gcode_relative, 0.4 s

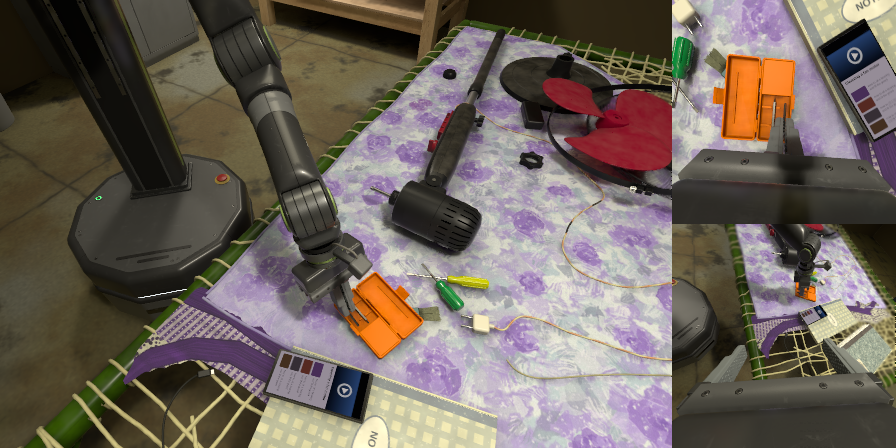R 614 3 288, -17 73 -66, 79 50 35, 110. L 572 439 35, 25 20 -95, 43 -90 -7, 3. Camera 890 365 624, -65 12 -75, 21 98 -2

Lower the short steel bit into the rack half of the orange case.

T1 G91 G1 X0.0 Y0.1 Z0.0
T2 G91 G1 X-0.1 Y0.1 Z0.0 A0.0 B0.0 C0.0 S17.6
